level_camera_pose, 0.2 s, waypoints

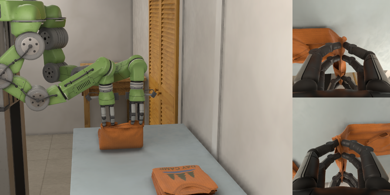R -170 499 1802, 3 100 9, -15 -8 98, 1, tips 19 -10 144, 18 7 143, -18 7 143, -18 -8 143. L -46 499 1822, -2 100 -9, 16 -9 -98, 1, tips 19 10 144, 18 -7 143, -18 -8 143, -18 9 144. Base. Camera 1425, 0 21 98, 100 0 0
R458625700503600509485492598001t500500500i500500500m500500500r500500500 L489625705498600491516491402001t500500500i500500500m500500500r500500500 B500500500

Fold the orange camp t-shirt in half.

R457621708503600509485492598000t500523487i500469481m500469481r500531480 L487621713499599486516486402000t500477487i500529482m500531481r500468480
